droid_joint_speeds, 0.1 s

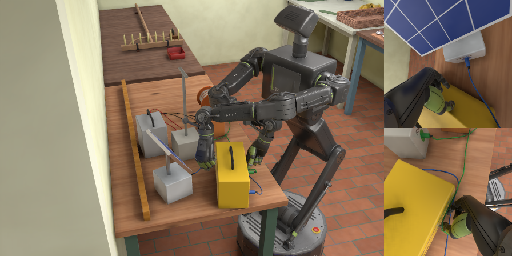R joints 74 -5 -98 96 58 -101 -122, 403 89 873, 68 26 -68, -37 -67 -64, 7, tips 14 36 122, 15 73 125, 6 44 74, -10 41 63, -21 39 58. L joints 96 2 -108 54 91 -85 69, 560 28 936, -47 2 -88, -83 -36 43, 20, tips 9 -21 124, 15 -68 125, 6 -44 75, -10 -40 66, -21 -39 60. Torso joints 425. Base. Camera 1345 998 1891, -50 -69 -53, -80 60 -3

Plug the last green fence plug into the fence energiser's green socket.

[0.06, 0.00, 0.05, 0.23, 0.05, -0.22, 0.25, 0.76, 0.003, -0.024, 0.003, 0.007, -0.071, 0.005, 0.000, 0.000, 0.000, 0.000, 0.000, 0.000, 0.000, 0.000, 0.000, 0.00, 0.00, 0.00, 0.00, 0.00, 0.00, 0.01, 0.78, 0.009, -0.009, 0.001, 0.000, 0.000, 0.000, 0.000, 0.000, 0.000, 0.000, 0.000, 0.000, 0.000, 0.000, 0.000, 0.000, 0.000, 0.000, 0.00]
